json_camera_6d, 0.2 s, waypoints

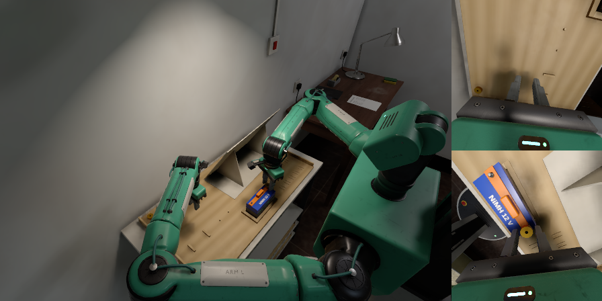R 184 147 1018, 0 76 65, -48 -57 67, 34. L -126 210 918, 1 75 66, 75 43 -50, 25. Camera 882, -1 -76 -65
{"right": {"position": [0.184, 0.147, 1.018], "rotation": [-0.875, 0.317, -0.366, -0.484, -0.569, 0.665], "gripper": 0.034}, "left": {"position": [-0.126, 0.210, 0.918], "rotation": [0.657, -0.498, 0.566, 0.754, 0.429, -0.498], "gripper": 0.025}}

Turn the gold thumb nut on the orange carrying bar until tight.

{"right": {"position": [0.184, 0.147, 1.017], "rotation": [-0.883, 0.307, -0.354, -0.468, -0.574, 0.672], "gripper": 0.018}, "left": {"position": [-0.125, 0.210, 0.918], "rotation": [0.657, -0.497, 0.567, 0.754, 0.429, -0.498], "gripper": 0.025}}
